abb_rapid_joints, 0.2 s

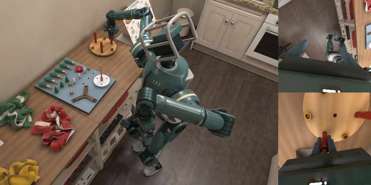R joints 67 123 -97 78 -70 67 -95, 73 -725 82, 1 0 -100, 70 -71 0, 19. L joints -5 133 38 98 -41 106 -147, 333 304 448, 0 0 -100, 0 -100 0, 110. Torso joints 425. Base. Camera 581 668 1232, -32 -54 -78, -90 43 8
T_ROB_R: MoveAbsJ [66.7,123.3,-96.9,77.7,-70.3,67.5,-95.1], vmax, fine, tool0;
T_ROB_R: g_MoveTo 19.1;
T_ROB_L: MoveAbsJ [-5.4,133.5,38.0,97.9,-40.7,105.9,-147.4], vmax, fine, tool0;
T_ROB_L: g_MoveTo 110.0;
Set_torso [424.8];
Set_base [0.0,0.0,0.0];

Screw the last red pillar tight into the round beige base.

T_ROB_R: MoveAbsJ [62.9,122.9,-96.5,77.7,-67.2,65.4,-70.7], vmax, fine, tool0;
T_ROB_R: g_MoveTo 0.0;
T_ROB_L: MoveAbsJ [-5.4,133.6,38.0,97.8,-40.7,105.9,-147.4], vmax, fine, tool0;
Set_base [-0.1,0.0,0.0];
